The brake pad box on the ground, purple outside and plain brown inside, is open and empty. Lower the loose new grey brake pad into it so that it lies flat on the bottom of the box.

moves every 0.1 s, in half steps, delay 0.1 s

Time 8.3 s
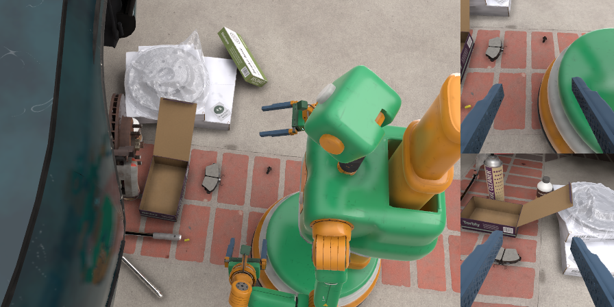C564 R540870462412546511510495599080e613816418 L527870365514563576599487493080e569828310

hold
R490494495500490496500 L500496500
R475488486499474492500 L500492500
R465484481499464490500 L500482500
R463480481499460488500 L500472500
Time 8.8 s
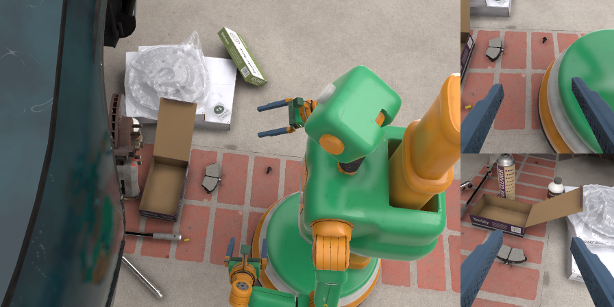C564 R536869460413550499497496600080e614815423 L527868365514563576599487493080e569828310

R463480481501460488500 L500460500
R463482481503462490500 L500450500
R463482483503462490500 L500440500
R465482485503462488500 L500432500e482490476
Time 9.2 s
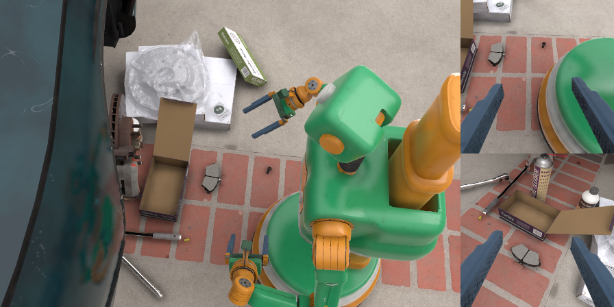C564 R527864456424558472463497593080e610812444 L527856364514564576599487493080e568827308

R465482483503462490500 L498426500e473482462
R465482483505462490500 L500422502e465478459
R465482485507462491500 L500420502e462482471
R465482487507460491500 L500418500e456476470
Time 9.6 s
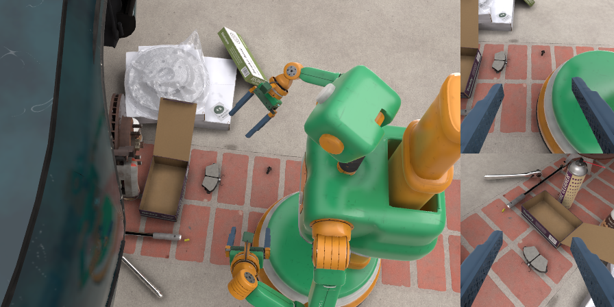C564 R520861453438565456441498580080e602809455 L527842364514564576599487493080e563824302

R467484489507462493500 L500422500e454472472
R467486489509462493500 L500424502e454472476
R465486489509462493500 L502428500e454464474
R467486491508464495500 L502438500e460466479
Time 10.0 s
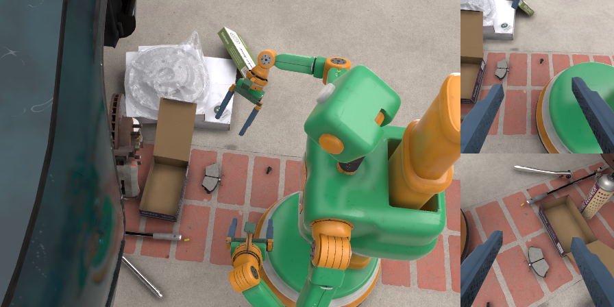C564 R511858450461572443417500556080e582805467 L527823364514564575599487493080e550816294

R467488491510462495500 L500446500e465468483
R463490491512462495500 L500454502e471466482
R461492491512464497500 L500466502e481472486
R463494491510464499500 L502478500
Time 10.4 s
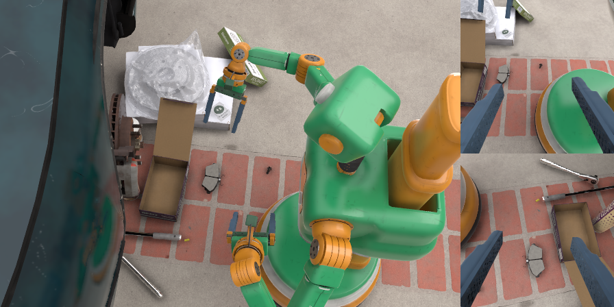C564 R504856448481578440405500530080e562804466 L527814364514564576599487493080e544809290

R472494494508472499500 L502488500
R486494497
hold
hold
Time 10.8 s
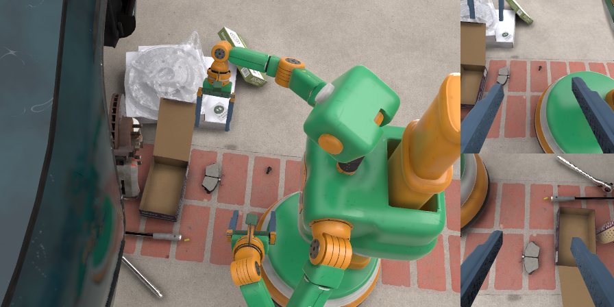C564 R500855447490580441402501518080e553803463 L527812365514563576599487493080e543809290

hold
R500502498 L500502498
R500508498e500510498 L500508498e498508500
R500516500e498520500 L500516500e496516500
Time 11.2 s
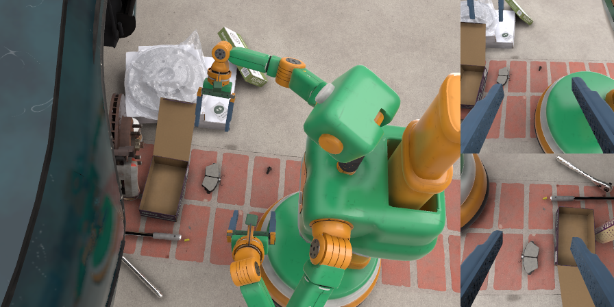C564 R500856447489580441402500518080e553803463 L527813364514563576599487493080e544809290

R500524500e498526500 L502524500e496524500
R500532500e500532500 L502532498e498532500
R502538500e500540500 L500538498e498540500
R502544500e500544498 L500546500e500544502
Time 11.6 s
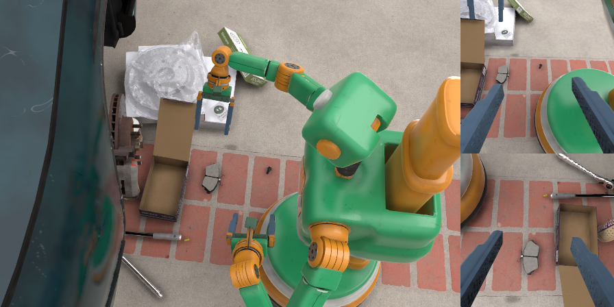C564 R500862447489580441402500518080e553809463 L527819364514563576599487493080e543814290

R500552498e496546496 L502552500e506546500
R500550498e496544498 L502550498e506546500
R500544500e498542500 L500546498e502544500
R502540500e500542500 L500542500e498540500
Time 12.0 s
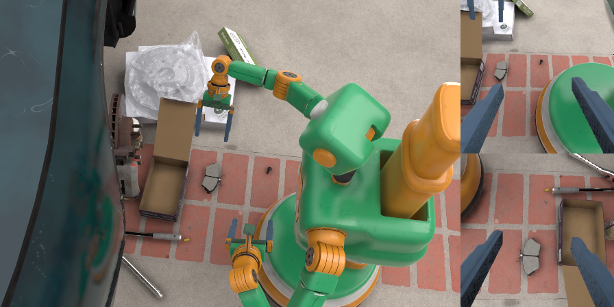C564 R500874447489580441402500518080e553821463 L527831364514563576599487493080e545826290

R502540500e500542500 L502542500e498540500
R500540500e498542500 L502542498e498542500
R500542500e498542500 L502542498e498544502
R500544500e498542500 L500542500e498542502
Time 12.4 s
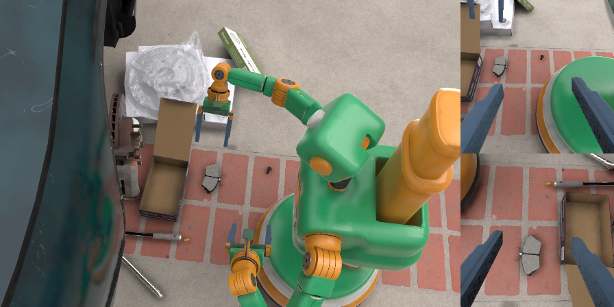C564 R500882447489580441402500518080e553828463 L527839364514563576599487493080e545833290

R500544500e498544498 L500544500e500542500
R500540500e500542500 L500542498e500540500
R502542498e500542500 L502542498e500542500
R502540500e500542500 L502542500e498540500
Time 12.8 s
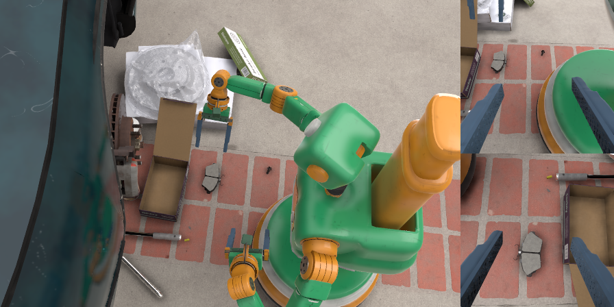C564 R500893447489580441402500518080e553840463 L527850364514563576599487493080e545845290

R500540500e500542500 L500542500e498542500
R500540500e500542500 L500540500e496542502
R500542500e500542500 L502542500e498542502
R500542500e500544500 L502544498e500542500
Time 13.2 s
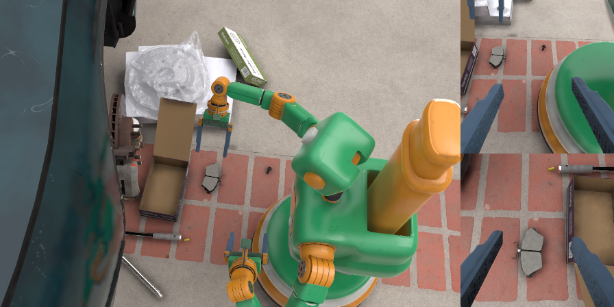C564 R500901447489580441402500518080e553847463 L527858365514563576599487493080e544852290

R500542500e500544500 L500544498e500542500
R502544498e500544498 L500546500e500544502
R502540500e500542500 L500540500e498540502
R500540500e498540500 L502540500e498540500
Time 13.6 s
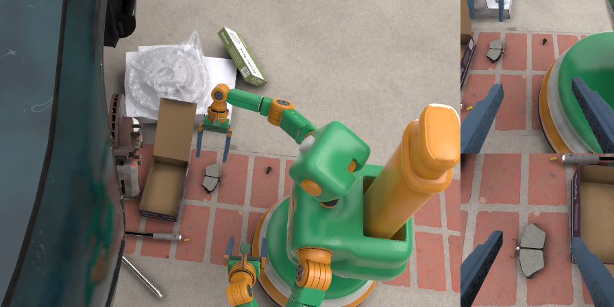C564 R500911447489580441402500518080e553857463 L527868365514563576599487493080e545862290

R500542500e498542500 L502542498e500542500
R500542500e500542500 L500542498e498542500
R500542500e500544500 L500542500e498542502
R500544500e500544498 L500544500e500544502
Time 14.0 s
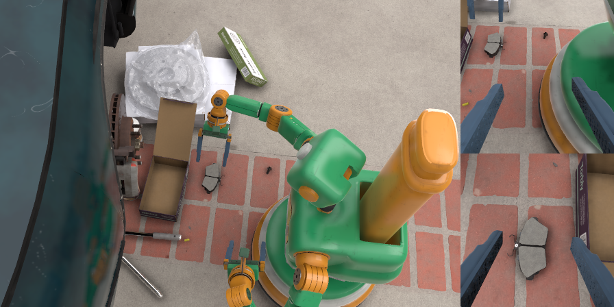C564 R500921447489580441402500518080e553868463 L527878364514563576599487493080e544873290

R500540500e500542500 L500540500e498540500
R500534500e502540502 L500536500e494538500
R500528500e502540502 L502530500e490536501
R500522498e502530502 L502524498e494528502
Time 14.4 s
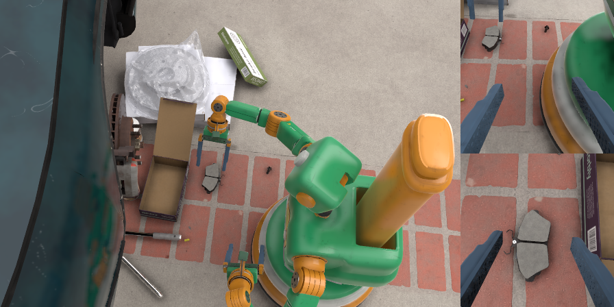C564 R500929447489580441402500518080e553877463 L527886365514563576599487493080e543882290

R500514498e500516500 L500516498e498516500
R500506500
hold
hold
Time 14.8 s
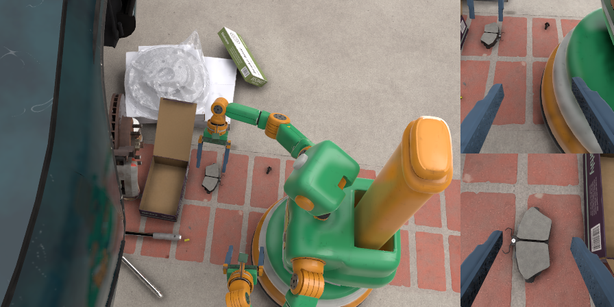C564 R500931447489580441402500518080e553879463 L527888364514563576599487493080e543884290

hold
R501518492
R501536484
R501542484
R501540488
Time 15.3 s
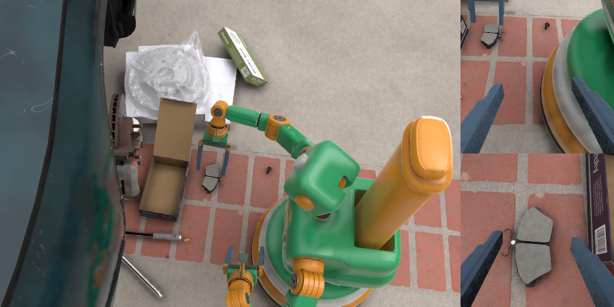C564 R500935445490580441402500518080e553881462 L527888364514563576599487493080e543884290

R500534494
R500524498
R500512500
hold
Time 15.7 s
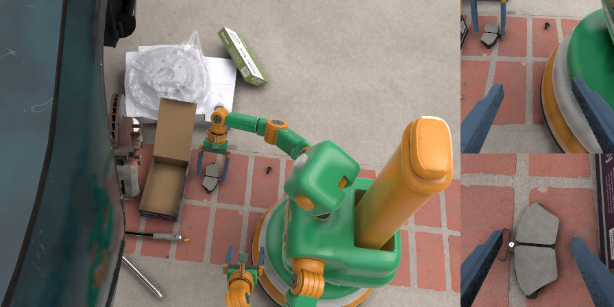C564 R500942444489580441402500518080e552883460 L527888364514563576599487493080e543884290

hold
hold
R500500500500500500460
R500500500500500500460
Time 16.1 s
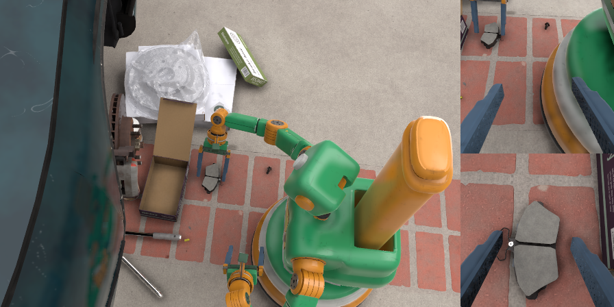C564 R500943444489580441402500518067e552883460 L527888364514563576599487493080e543884290

R500500500500498500460
R500500500500500500490
R500490500500500500490
R500476500500502500490
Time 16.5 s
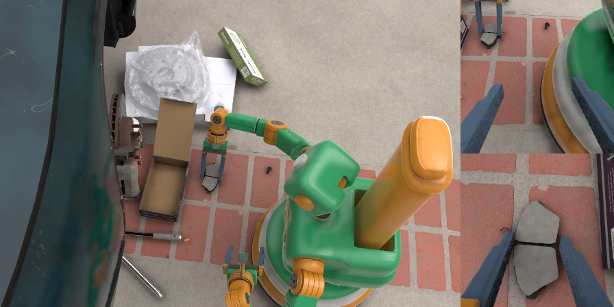C564 R500942444490580441402501518053e552883460 L527888364514563576599487493080e543884290

R494458498500508502500
R492444497500520502500
R487436493500530500500
R479436486498532500500
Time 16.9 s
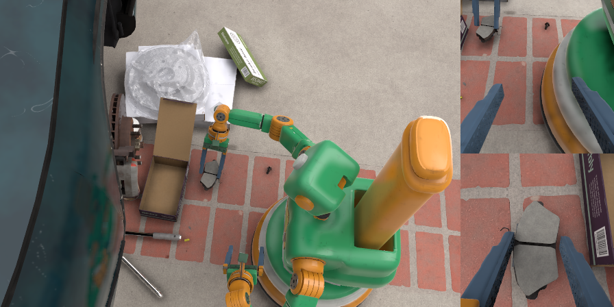C564 R499933443483581443404500528053e557882463 L527888364514563576599487493080e543884290

R467444481498534500500
R456454478498534500500
R444464473498534502500
R432474473498536502500
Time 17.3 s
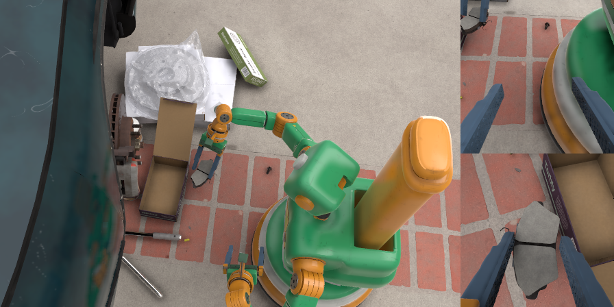C564 R489922438468581450416500555053e558881465 L527888364514563576599487493080e543884290

R424484472498536502500
R414492469498534502500
R412498471500530502500
R418502473500524502500
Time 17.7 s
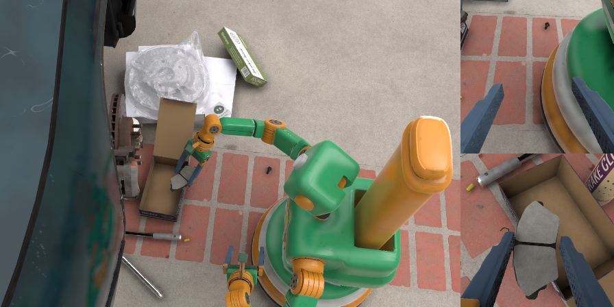C564 R471920432457581459432501574053e547882457 L527888364514563576599487493080e543884290

R431506478500518502500
R443510483500510502500
R463508489
R484502495502502502500
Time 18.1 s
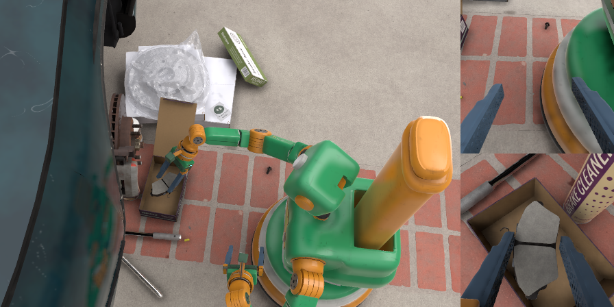C564 R459922428453580463439501579053e539881451 L527888364514563576599487493080e543884290

hold
hold
hold
R498522500
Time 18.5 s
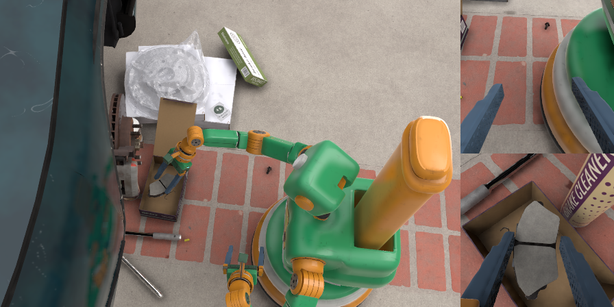C564 R458922428452580464439500579053e537881449 L527888364514563576599487493080e543884290

R496546496
R496558494
R496560496
R498554498
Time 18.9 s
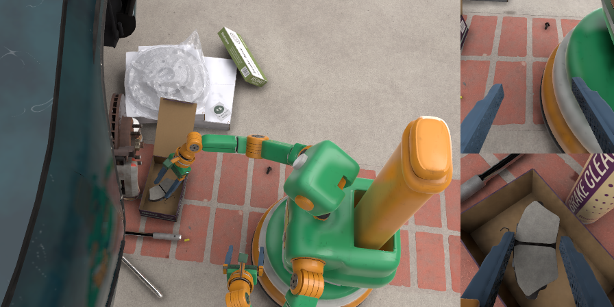C564 R457934427452580463439500579053e536883445 L527888364514563576599487493080e543884290

R500544500
R500530500
R500518500
R500508500
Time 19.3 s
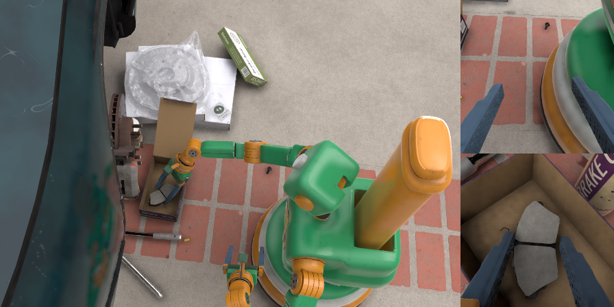C564 R457942427453580464439500579053e535884442 L527888364514563576599487493080e543884290

hold
hold
R500500500500500500514
R500496500
R502484502
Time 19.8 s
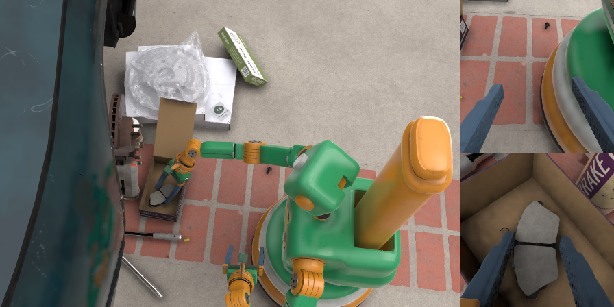C564 R457942427453580464439500579067e535884442 L527888364514563576599487493080e543884290

R508468505
R511454507
R515444511
R521436516
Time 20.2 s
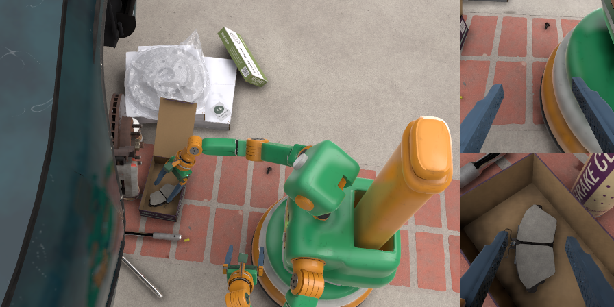C564 R459934428453580464439500579067e538884447 L527888364514563576599487493080e543884290

R524434520e519484540
R524444520
R523456518
R515476511
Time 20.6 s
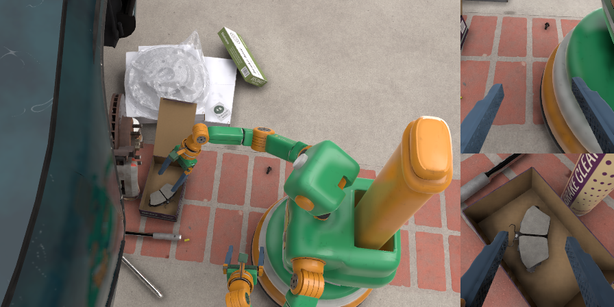C564 R463922432452580464439499580067e542882453 L527888364514563576599487493080e543884290

hold
hold
hold
hold
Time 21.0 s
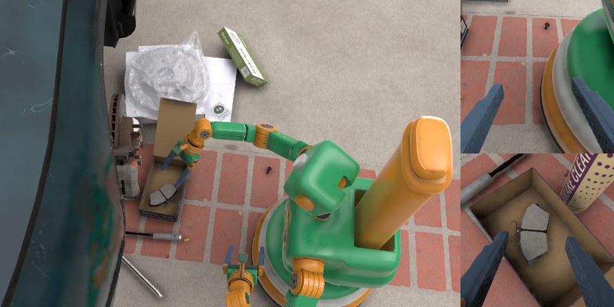C564 R465919433453580464439500579067e543881455 L527888364514563576599487493080e543884290

hold
hold
hold
hold
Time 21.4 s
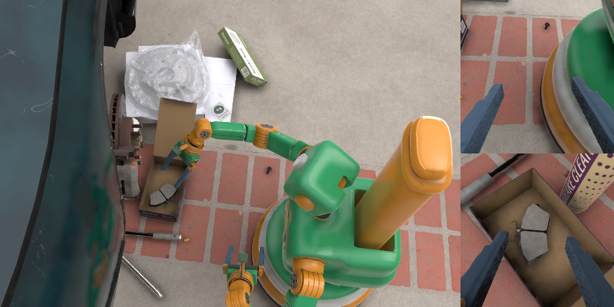C564 R465919433453580464439500579067e543881455 L527888364514563576599487493080e543884290

hold
hold
hold
hold
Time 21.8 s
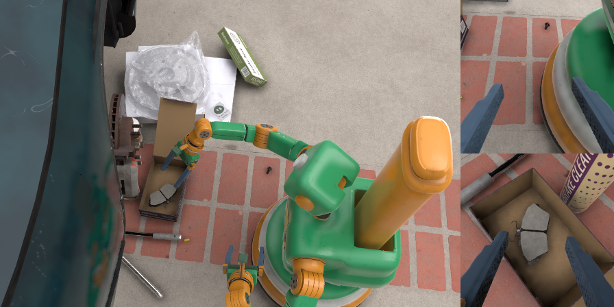C564 R465919433453580464439500579067e543881455 L527888364514563576599487493080e543884290

done
